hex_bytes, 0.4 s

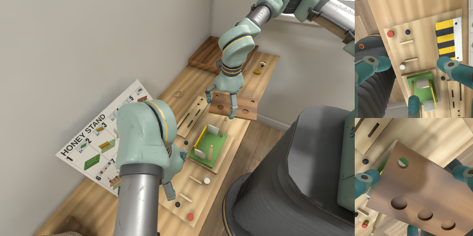R 136 486 420, 0 100 0, 95 0 -30, 110, tips 0 -58 147, 57 31 147, -58 31 147. L -69 438 135, 0 100 0, -96 0 27, 70, tips 0 43 147, 37 -21 147, -37 -21 147. Base. Camera 728, -8 80 59, 100 10 0

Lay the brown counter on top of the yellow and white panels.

7107D07FA8187FBE7453F80080080080080080080080080080080080080080080081C800800800800800800800800800800800800
